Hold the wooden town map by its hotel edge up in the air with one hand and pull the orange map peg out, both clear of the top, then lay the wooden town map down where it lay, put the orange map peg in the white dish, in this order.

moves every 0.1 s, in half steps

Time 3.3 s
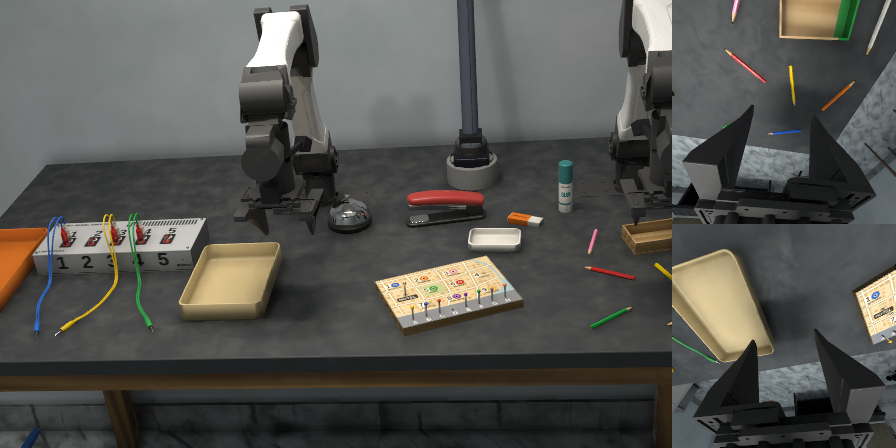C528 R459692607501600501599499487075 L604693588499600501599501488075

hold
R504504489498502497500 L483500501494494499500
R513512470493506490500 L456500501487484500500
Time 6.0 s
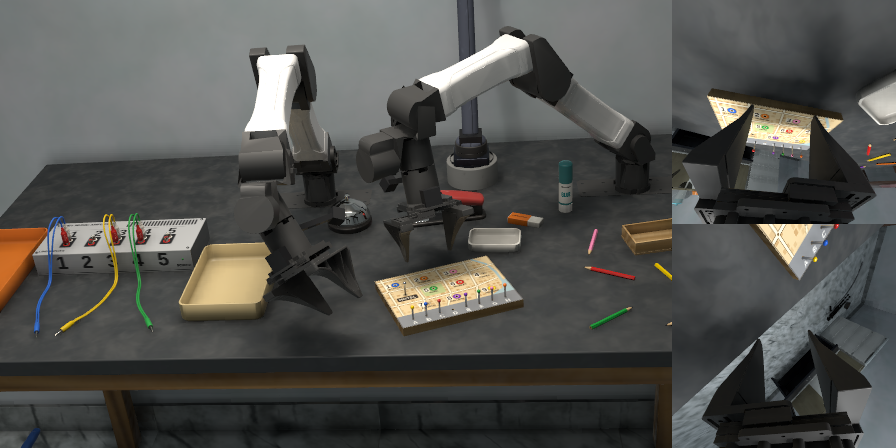C528 R480704564547580462578443476060 L513711613508595470597500526075

hold
R516508485497498490500 L492508499500502503500
R529500468491498479500 L477508503500508513500
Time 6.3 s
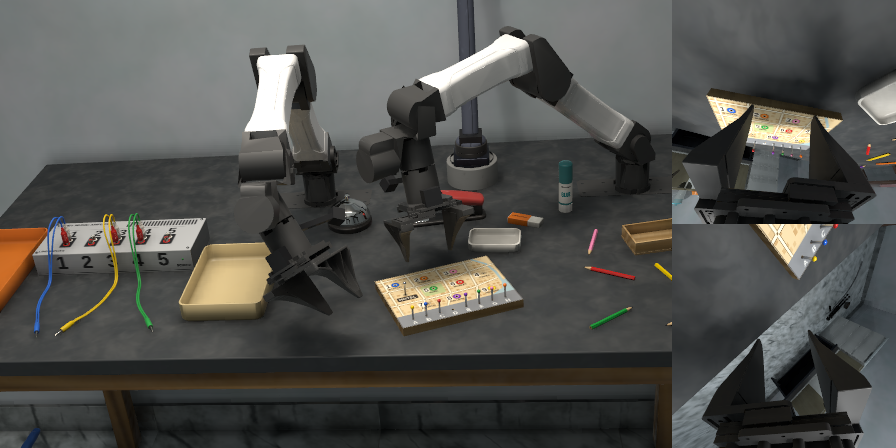C528 R480704564547579462578442477060 L513711613508595470597500526075

R541496449486498468500 L474516505499510516500
R552494430481498459500 L479524509504512515500
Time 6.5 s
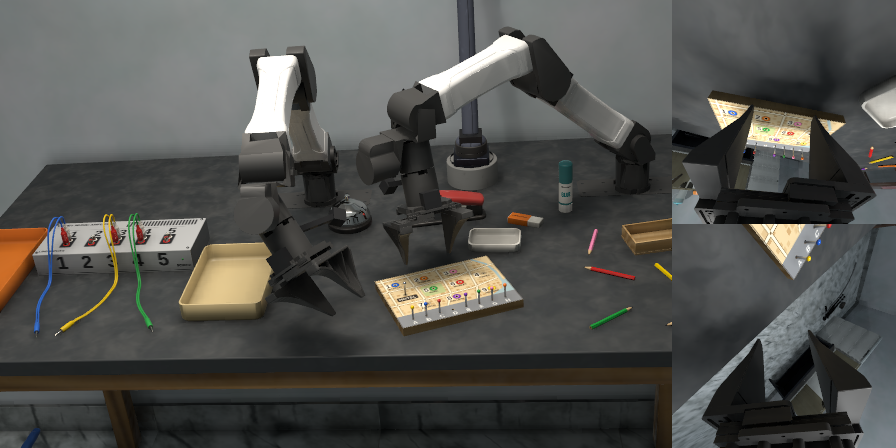C528 R482703562551577460576439478060 L513713613506595470597501525075

R557492419479496453500 L482514503
R561490416477494450500 L482498489500508513500
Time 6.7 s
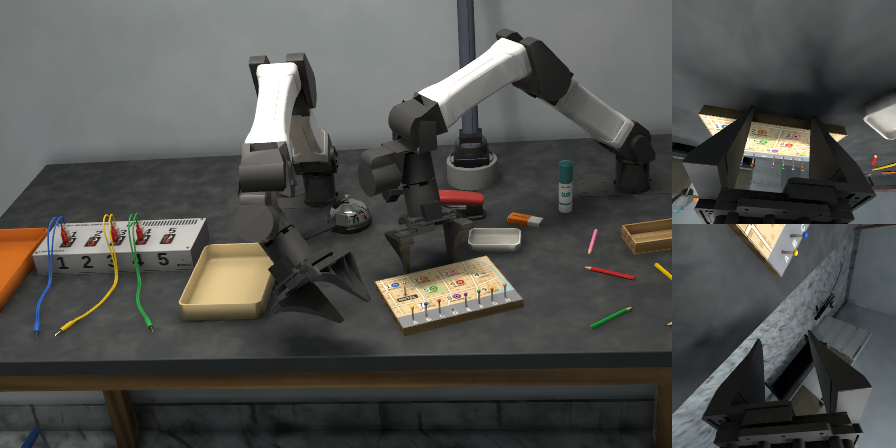C528 R484704558557571458570432480060 L513718614506596472597501523075

R562490423476492448500 L488494471497506510500
R560494437480492450500 L502502453495506504500
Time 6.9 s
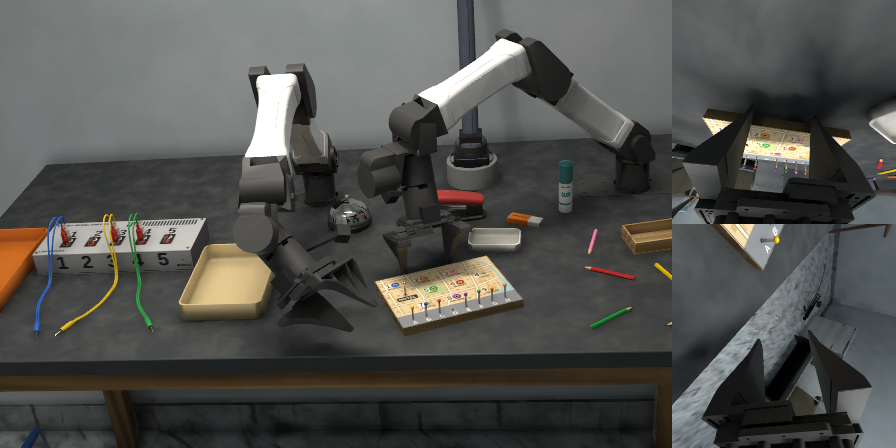C528 R487704552564562455563424484060 L512718613504596472598503522075

R556500455484490452500 L514504429490504500500
R551504471489488456500 L523500402486504498500
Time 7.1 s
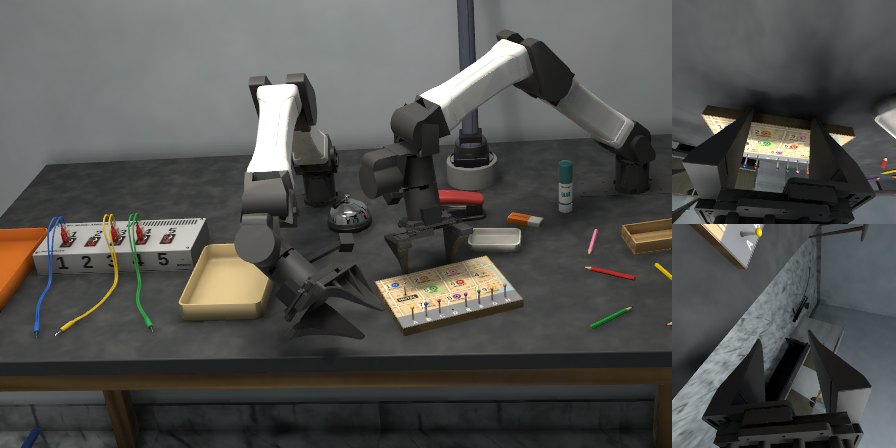C528 R491704549570554453555417488060 L513718611503596472598503521075

R545506483490486460500 L526500385482506496500
R540506487489484463500 L526504372478504494500
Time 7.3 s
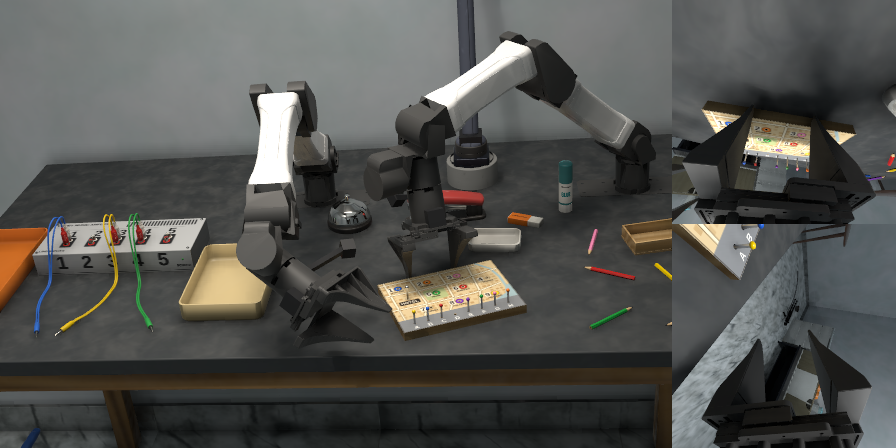C528 R493704547576546453548413491060 L514717605503595470598503520075

R538510491489482463500 L528508368477504493500
R535518493492480466500 L529510373477504493500
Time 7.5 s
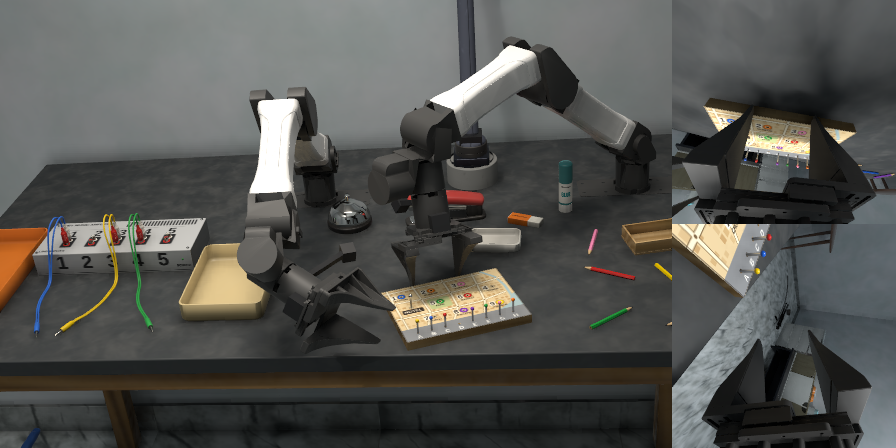C528 R495703546580539454542409496060 L516717598502595467598504519075

R533526497494480469500 L531512379478502491500
R530530500496482475500 L532510383478502491500
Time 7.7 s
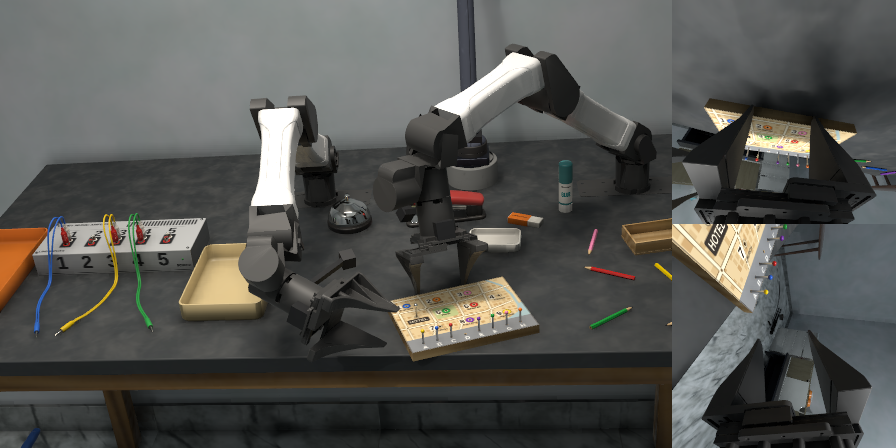C528 R496705545584532457535406499060 L517717591503594465598504518075

R524524499497484480500 L530510387478502491500
R520512497 L532510397478500491500
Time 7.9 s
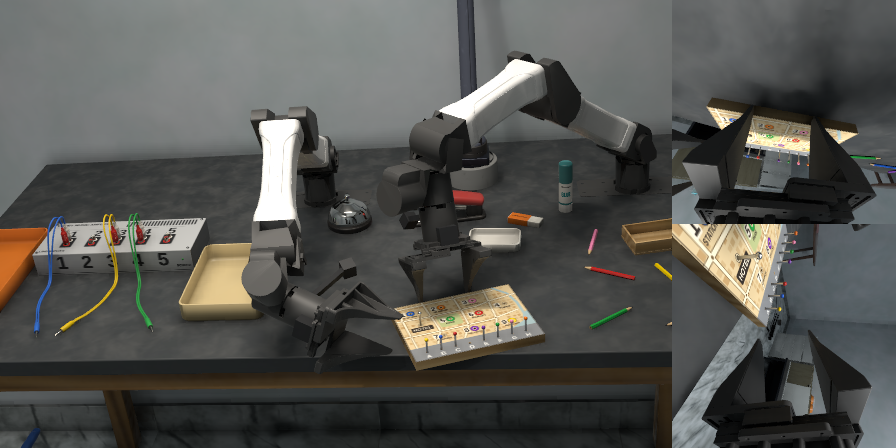C528 R498708545587529459531405498060 L518717585502592462598505518075

L530510414
L525510433
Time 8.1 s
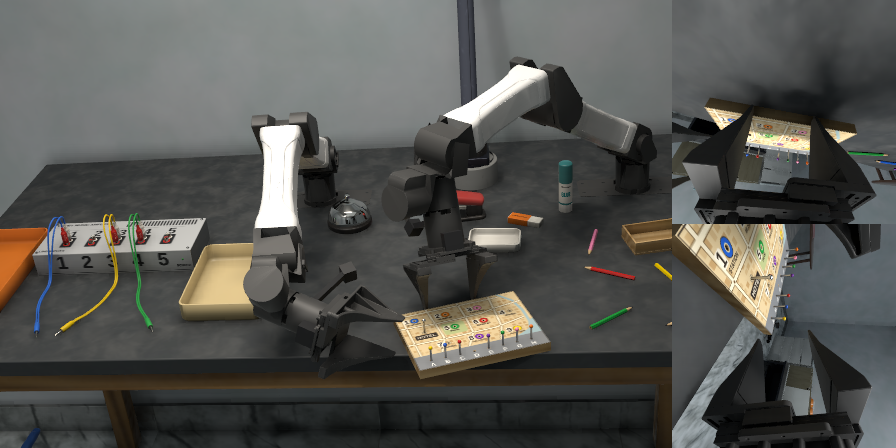C528 R498708545588527461529404500060 L520717580503591460598504517075

hold
L508508461489498496500
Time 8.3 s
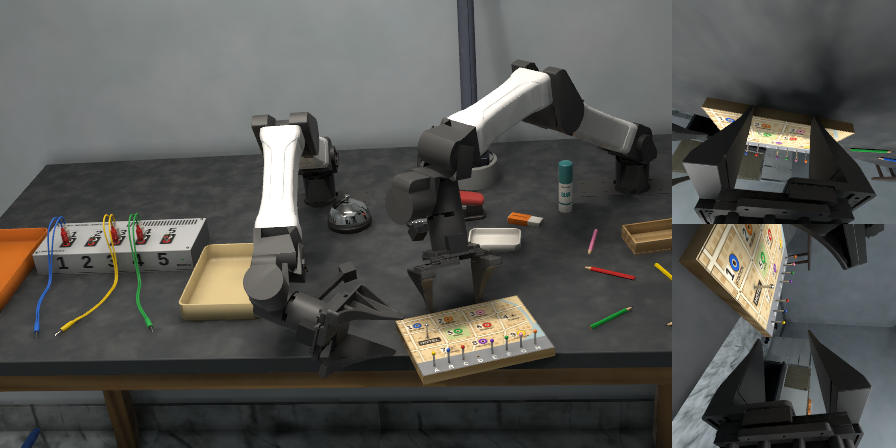C528 R498707545588526461528404501060 L521717577504591458598504517075

hold
hold
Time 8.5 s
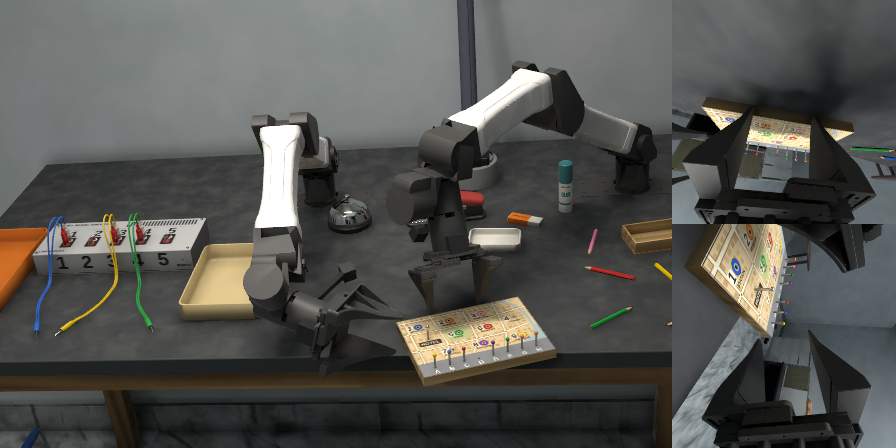C528 R499707545588526461528404501060 L521717577504590457598504517075

hold
hold
R510516493496496498500 L509488496495496496500
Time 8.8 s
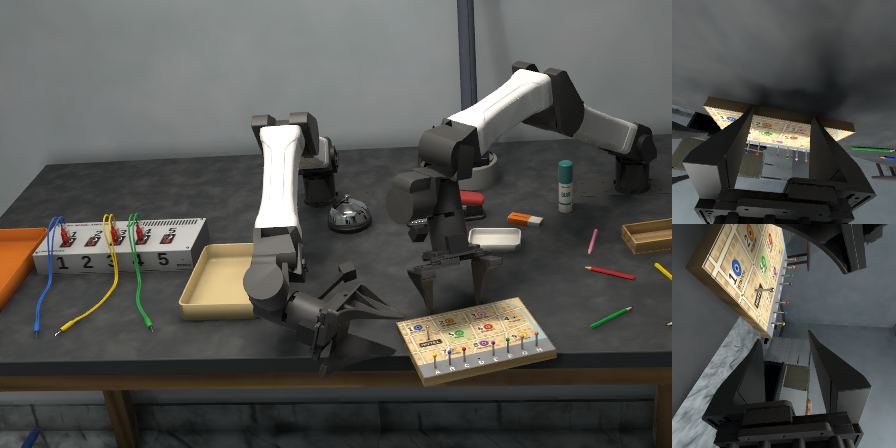C528 R499707545588526461528404501060 L521717577504590457598504517075

R509528488492494499500 L511466512496494498495
R511544484489494498500 L511446527
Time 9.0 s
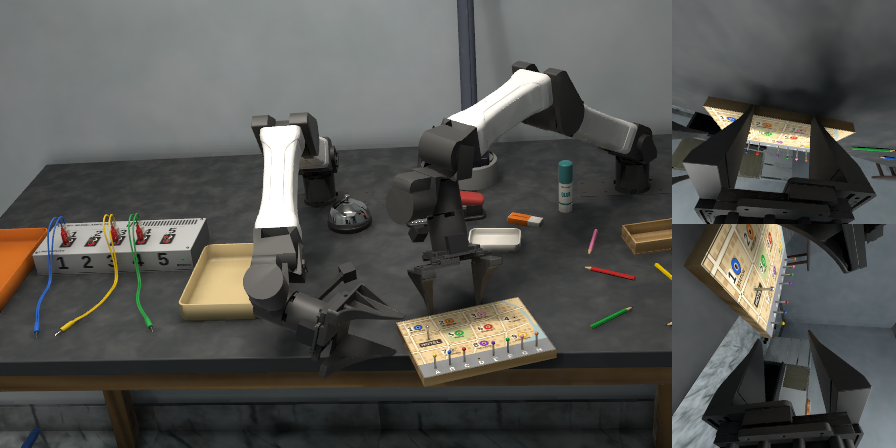C528 R498707544588525461528404502060 L521716577504590457598504517075

R513560488490492500500 L513428540496496501488
R518572497497490500500 L512404546493496508500
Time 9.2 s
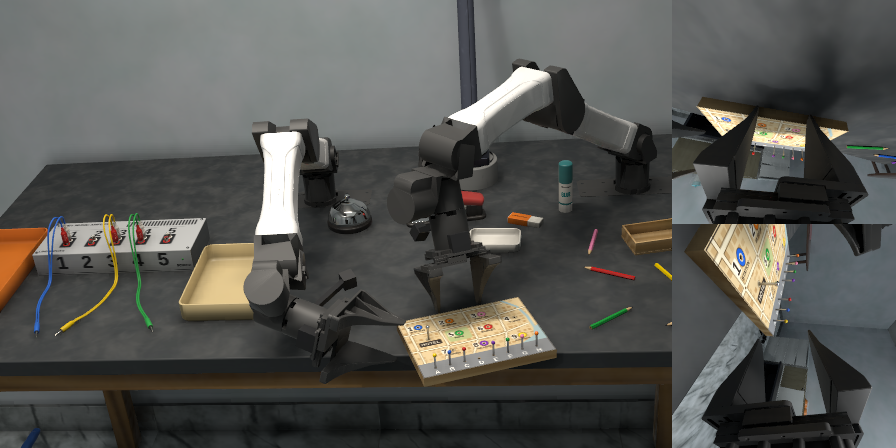C528 R499710543589524461528404504060 L522715579506591458598502519063

R523576500500488500500 L510388550488498514495
R528564497502492499500 L516382558487498515500
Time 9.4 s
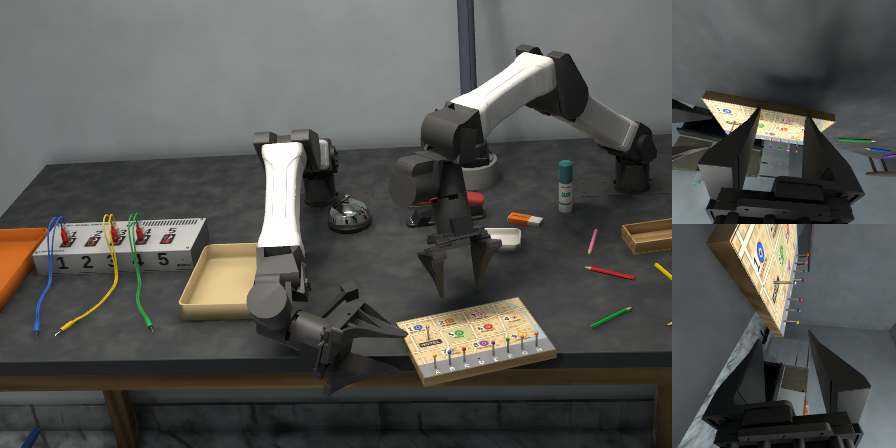C528 R499715542589525462529404505060 L523709583505590458598503518058

R532552493503496500500 L524388565487498512495
R541538494 L536396571
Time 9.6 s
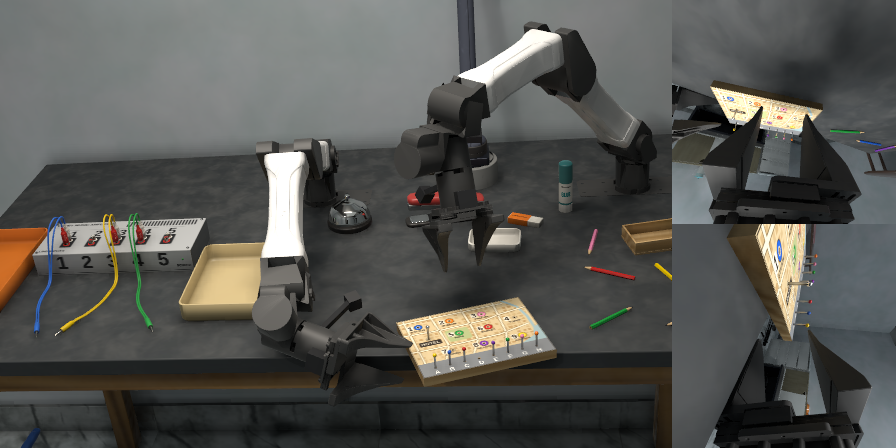C528 R501719542589525463529404505060 L526701588502590456598506518053

R550526490502500499500 L547408575492496506492
R556512485 L550420570
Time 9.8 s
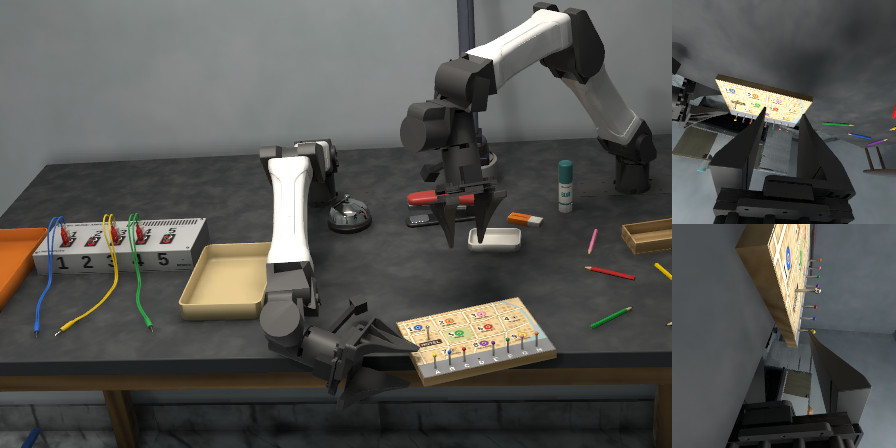C528 R503720542590525464528404504060 L528695594501589454598508518045

R555506483497502500500 L546430558
R543508484 L534448542496496501500
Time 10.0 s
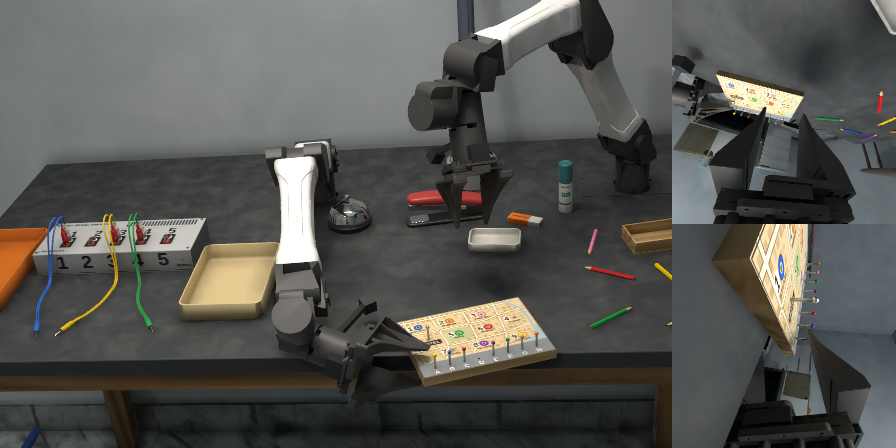C528 R508720541590525465528404504060 L531689598500589454598510518045

R529510488498502501500 L523468527
L517484519
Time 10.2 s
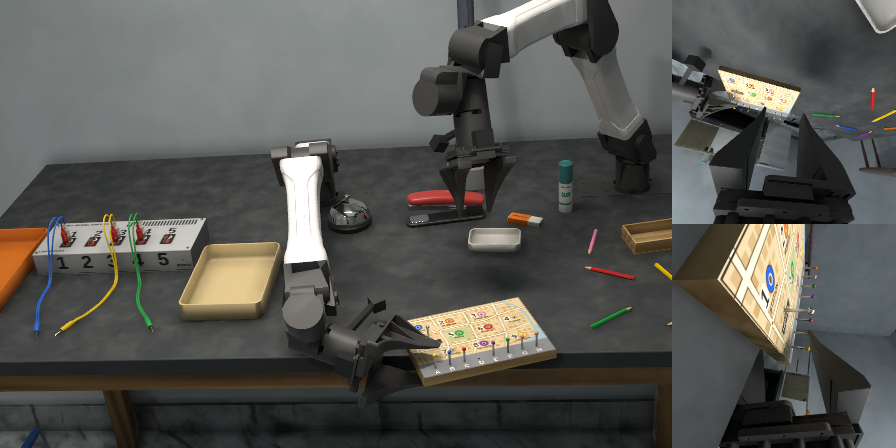C528 R511719541590524465528404505060 L533686600499588453598511518045

L514494512499498498500
hold
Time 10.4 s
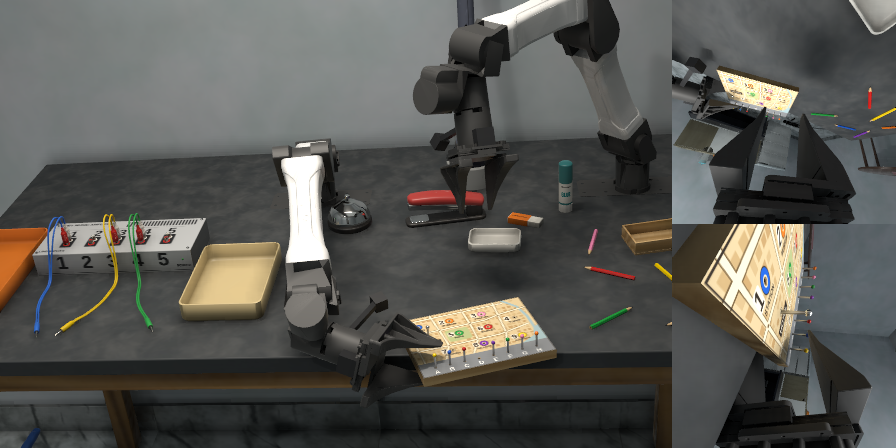C528 R511719541590524465528404506060 L533686601500588453598510519045

R502518493
R502518493501502502460
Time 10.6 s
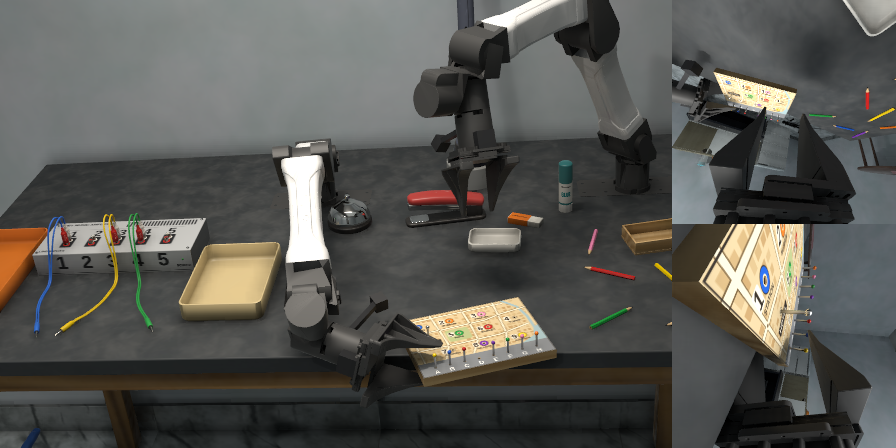C528 R511719541590524465528404506060 L534687601500589454598509519045

R502518493501502502460
R501518494500502500460
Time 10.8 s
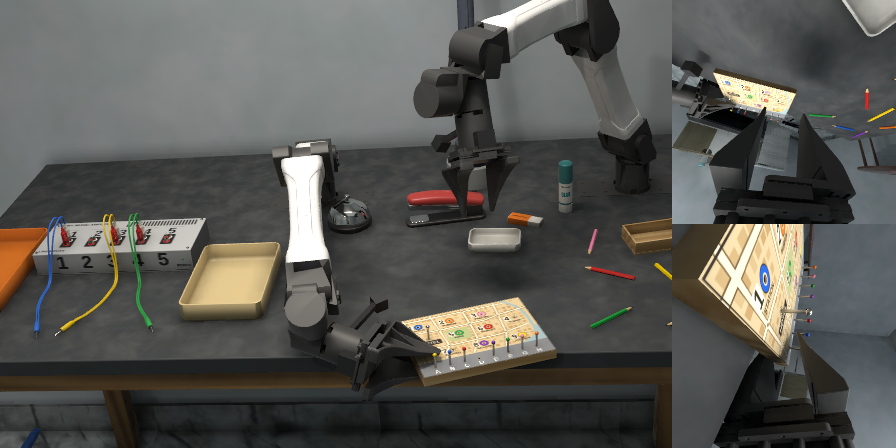C528 R511719540590525464528404506024 L534687601500589454598509519045

R503518498500502500477
R503528498 L505482504496500501494
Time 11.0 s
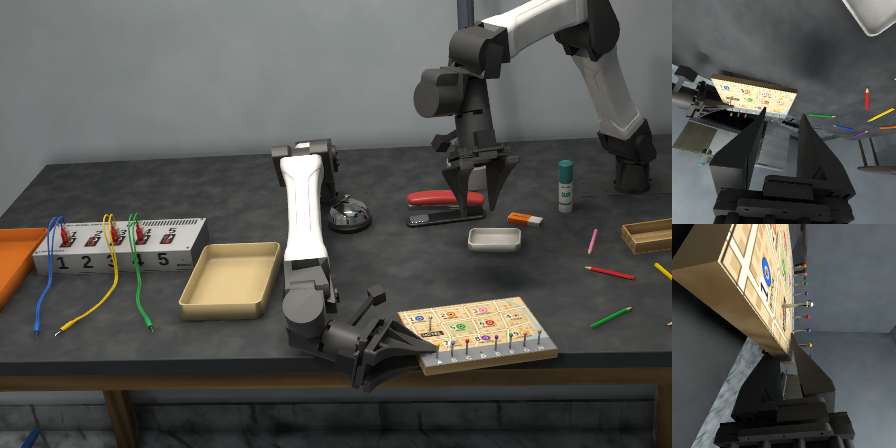C528 R511715541592521466524403502018 L534687601500589454598509519045

R503506500488500507500 L510476500495502504500
R502468506484496505500 L515468493495504504492
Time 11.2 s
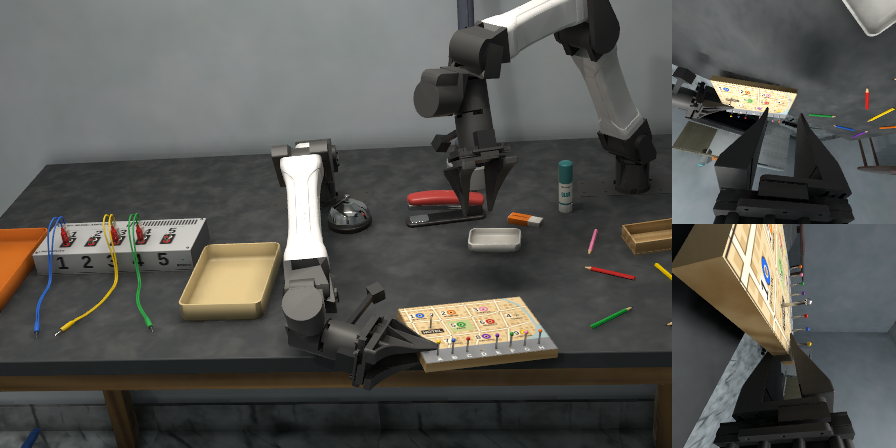C528 R511714541592521466522403502017 L534687601500589454598509519039

R503432510478494501500 L518460487493506508500
R505404516474494499500 L518454484493506510494
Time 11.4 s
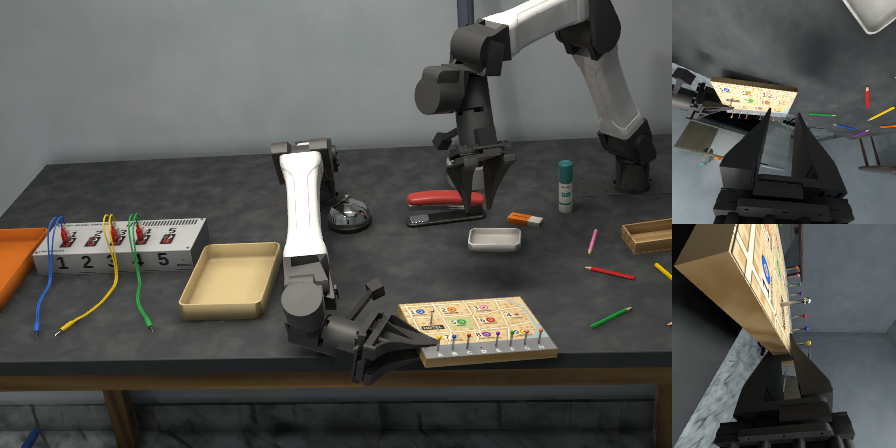C528 R511711541592520467522402503015 L535686601500588453598510518033

R504386525470494497500 L523450480492504513500
R504368535468494494500 L526452478492504513494
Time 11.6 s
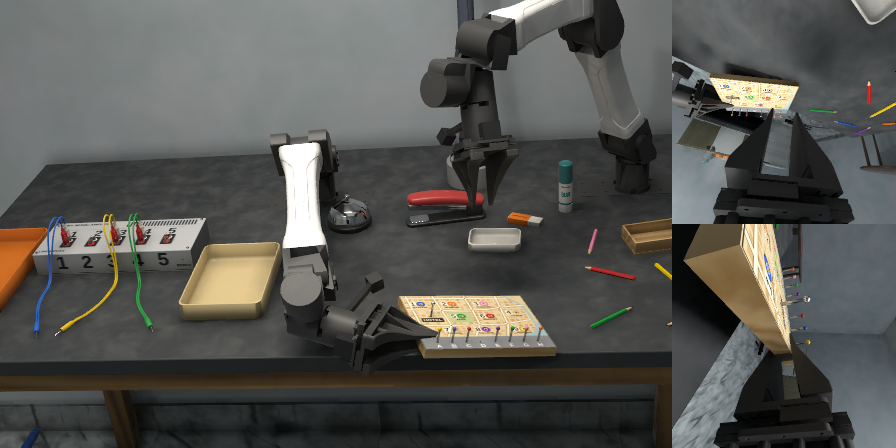C528 R511709543592519466522403506015 L536683599498587452598512517027

R503352553466494491500 L528456481492504513500
R502338572463492488500 L527460482493504510496
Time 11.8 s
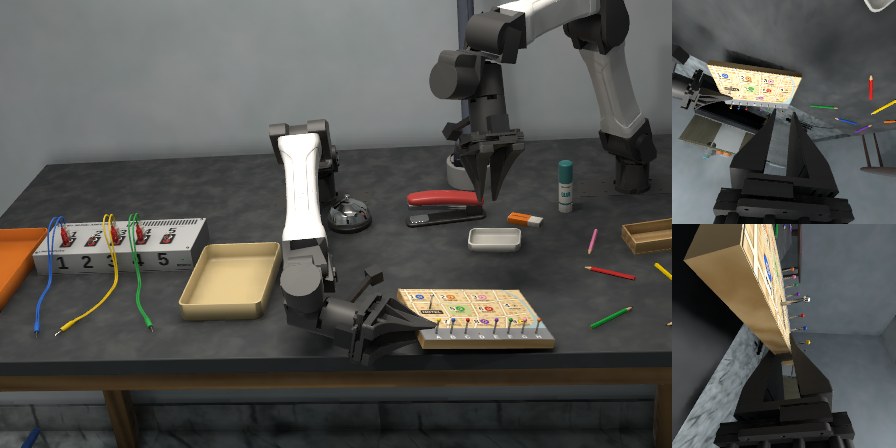C528 R511705546592518466522403509015 L538680598496587450597514517021

R501344594461490485500 L525468486493504510500
R503360613461490482500 L522474489493504510500
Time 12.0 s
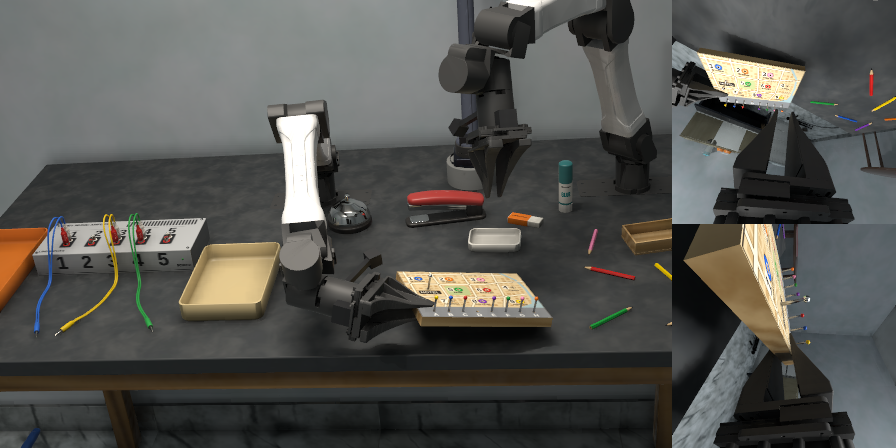C528 R511699552592515465521403513015 L541678596495586449597516517017

R503382633463488481500 L520484490493504510500
R500402646465488481500 L520490490
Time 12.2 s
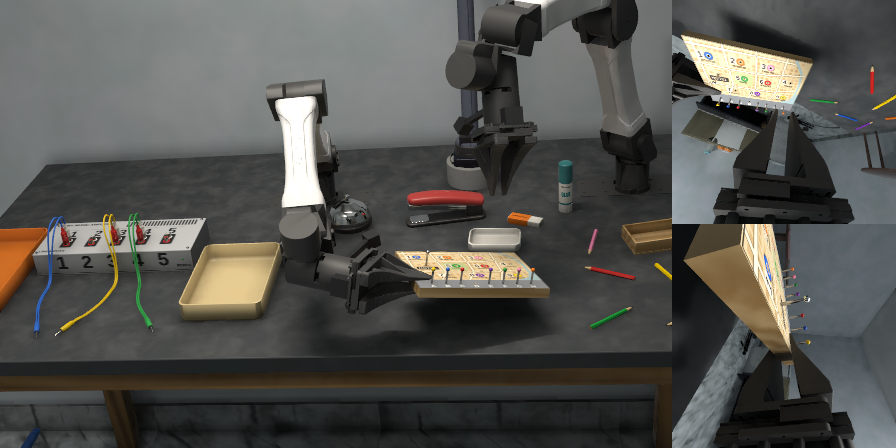C528 R511694561593511464518403519015 L542677596494585448597517517017

R498416640469488483500 L519492488492504509500
R494424620471490485500 L519494488
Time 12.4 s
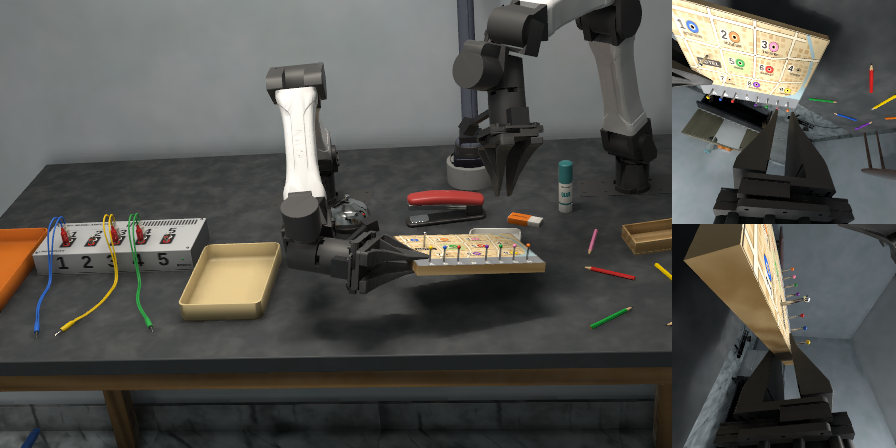C528 R512693572594507466514403521015 L544678595493585448597518516017

R491430584476494488500 L517496489493502508500
R490438550481496492500 L514494492
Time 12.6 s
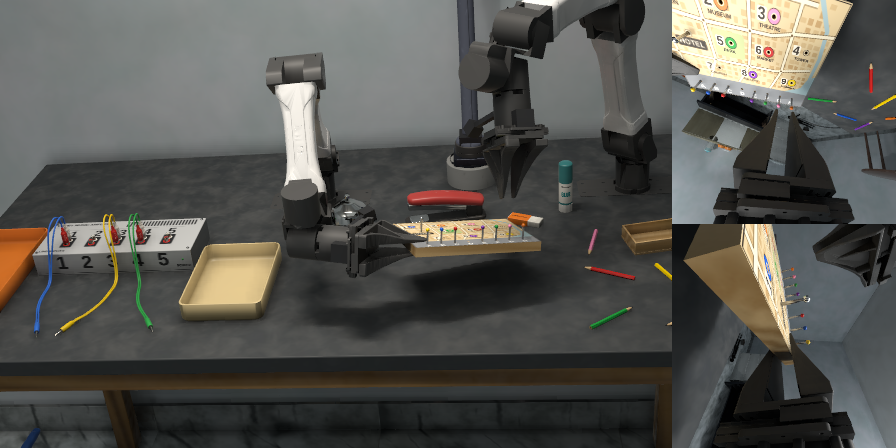C528 R512691581595503468511404524015 L546679595493585447597519516017

L510490493
R494454512 L505490496
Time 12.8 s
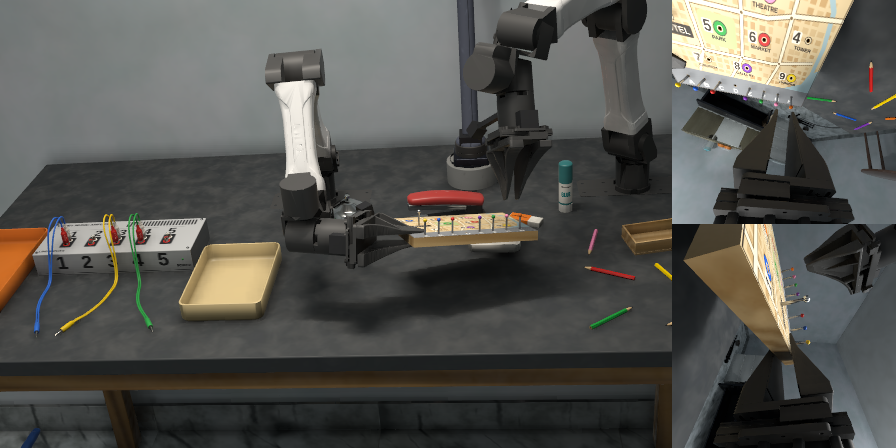C528 R511690583595501468510404527015 L547679594492584447597519516017

hold
hold
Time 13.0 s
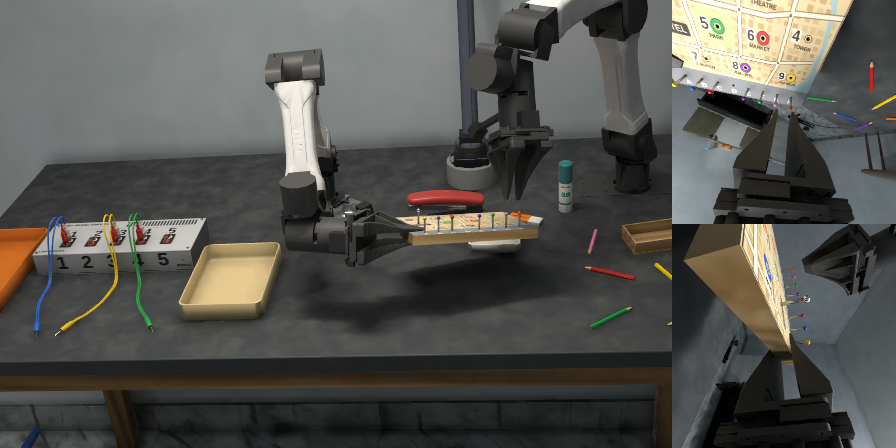C528 R511689583595501468510405528015 L547679594492584446597520516017

hold
hold
L504496495498504504500
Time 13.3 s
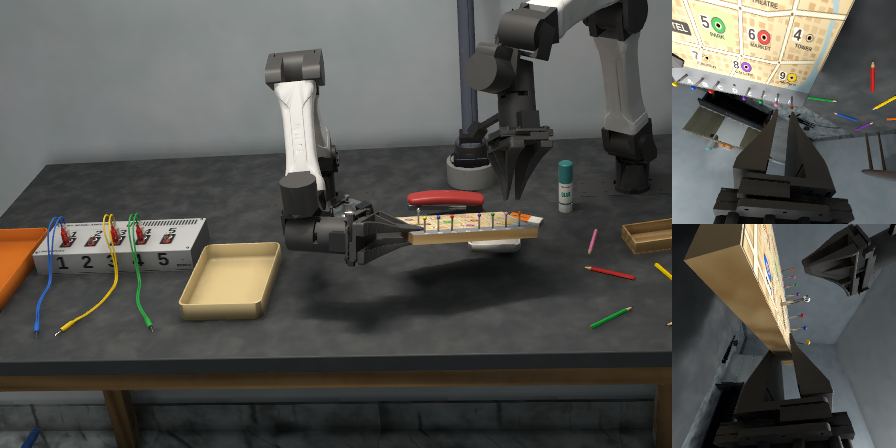C528 R511689583595501468510405528015 L547679594492584446597520516017

L506504491500504503500
L508514487501506502500
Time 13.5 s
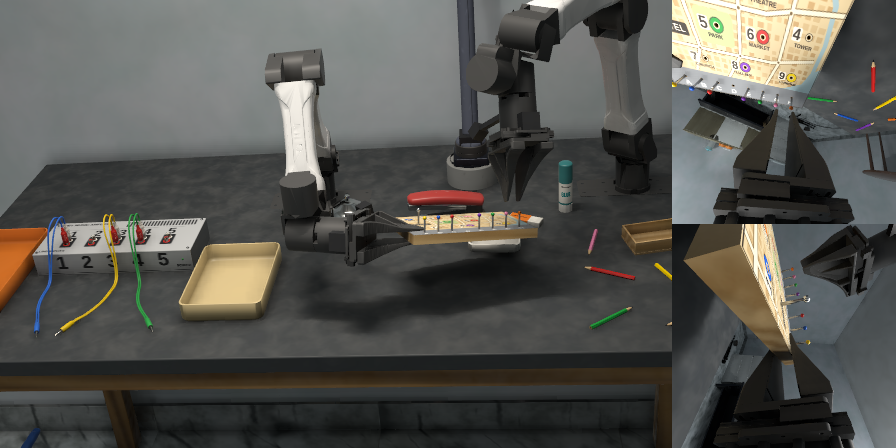C528 R511689583595501468510405528015 L547680593491584447597520515017

L508524484502504499500
L503536485503504498500
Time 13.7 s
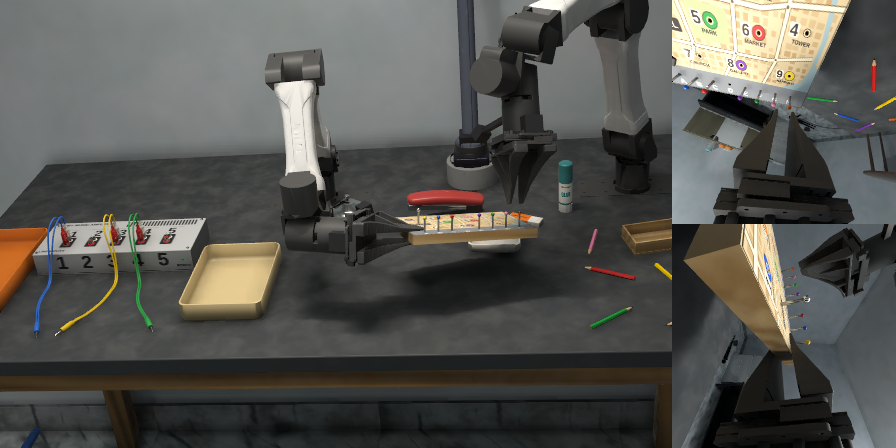C528 R511689583595501468510405528015 L548680592491584447597520515017

L499546486
L496550485
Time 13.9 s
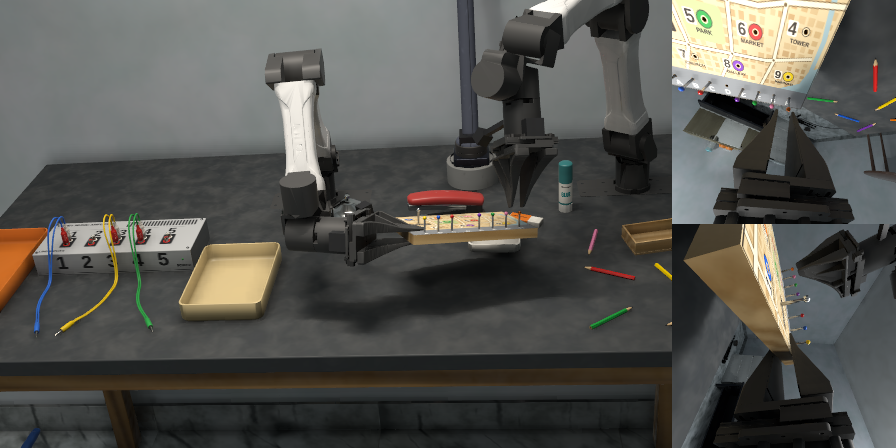C528 R511689583595501468510405528015 L548682592491584447597519515017

L496552485505502496500
L498544487
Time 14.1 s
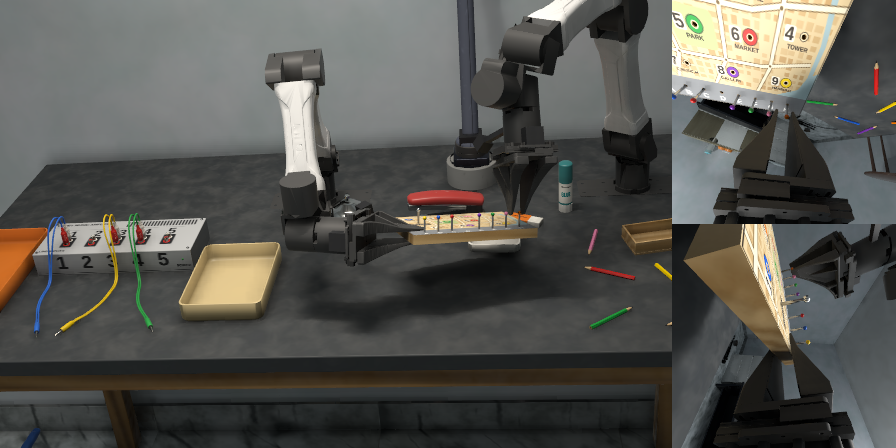C528 R511689583595501468510405528015 L548685591492585448597518515017

L498532491
hold
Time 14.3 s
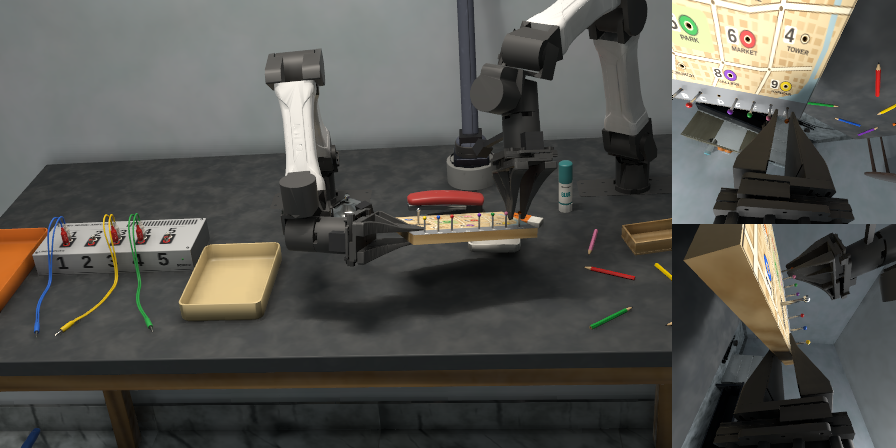C528 R511689583595501468510405528015 L548686591492585448597518515017

hold
hold
hold
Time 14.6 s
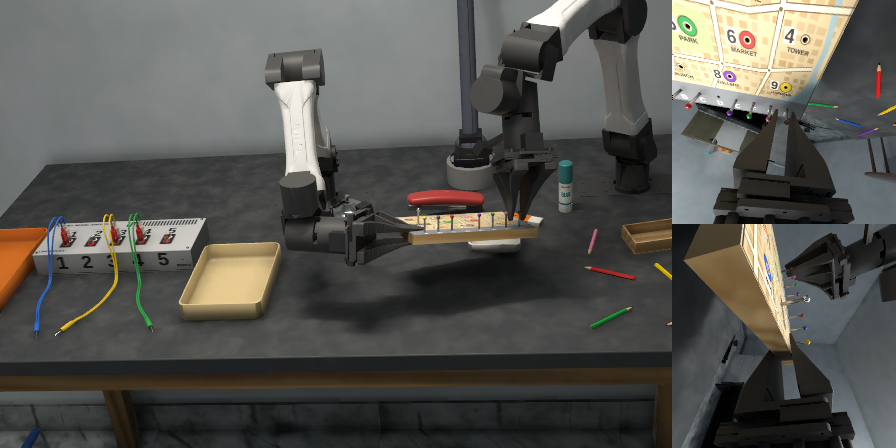C528 R511689583595501468510405528015 L548687591492585448597518515017

L500516497504502499489
hold
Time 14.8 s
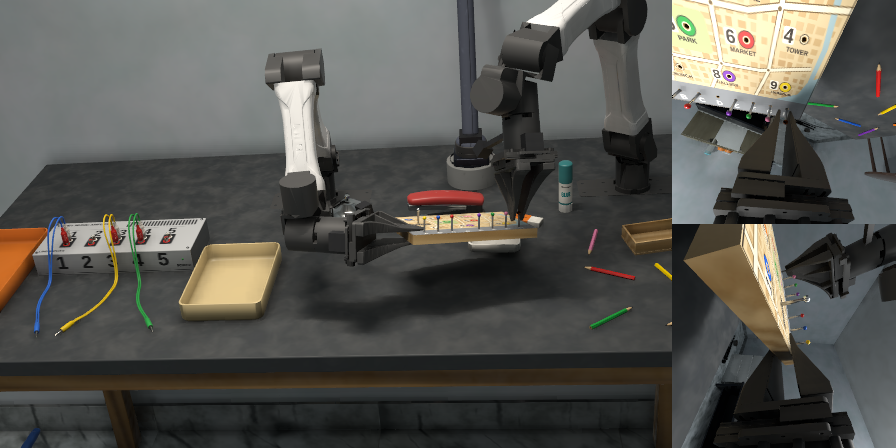C528 R511689583595501468510405528015 L549687591493585448597517515005

hold
hold
L500506503503500498500
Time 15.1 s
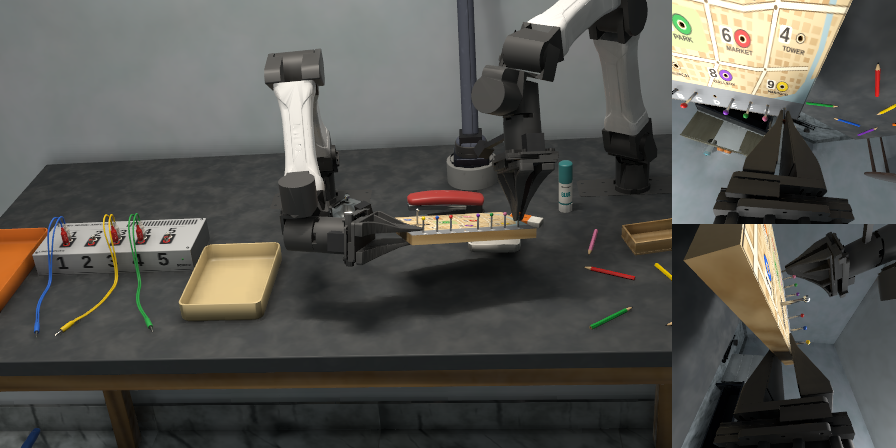C528 R511689583595501468510405528015 L549687591492585448597518515005

L505490506502494496497
L510474513502492493500
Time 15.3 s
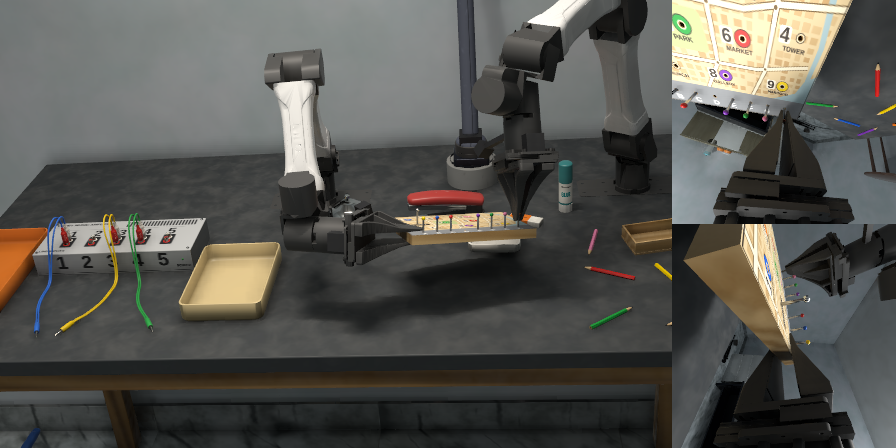C528 R511689583595501468510405528015 L548687591492585448597518515004

L513460520504490492500
L515448523504490489507
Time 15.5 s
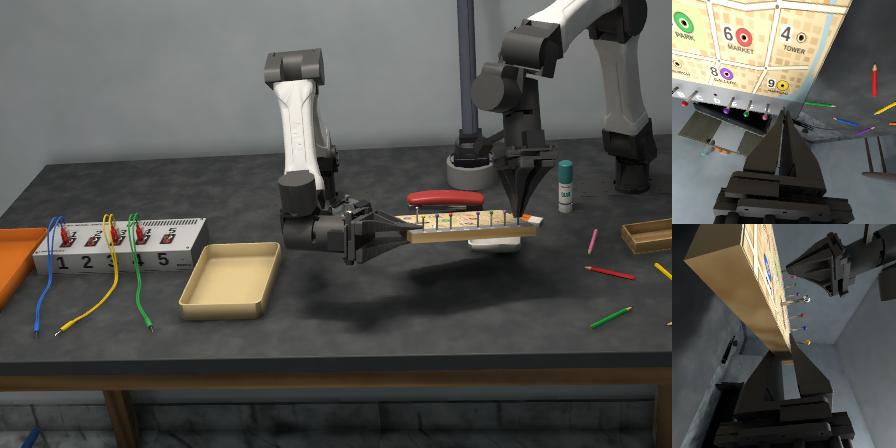C528 R511688583595500469510405528015 L548685592493586449597518516004

L517444525503490488500
L515446526503490488500
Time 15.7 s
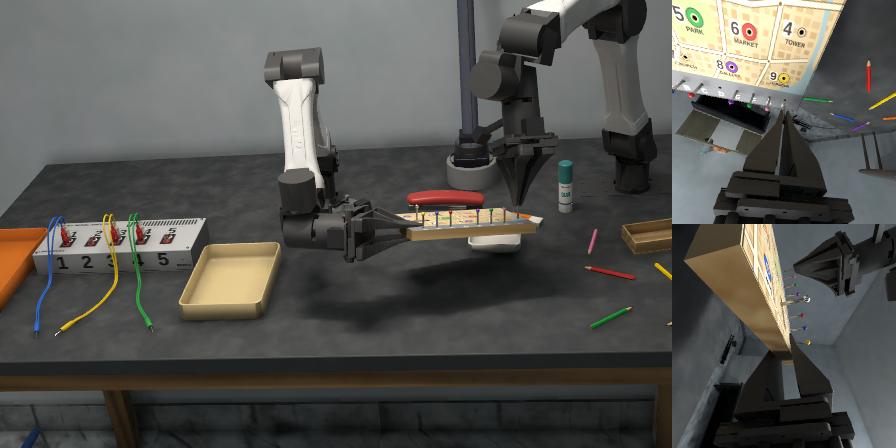C528 R511688583595500469509405529015 L549680593494585448597517518004

L513456528
L512470526
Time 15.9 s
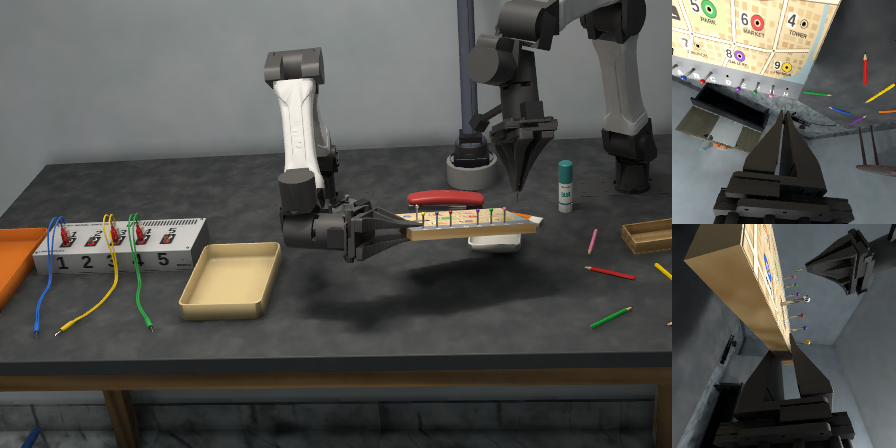C528 R511688583595500469509405529015 L549675594496585448597517519004

L509480518506494491500
L507490510
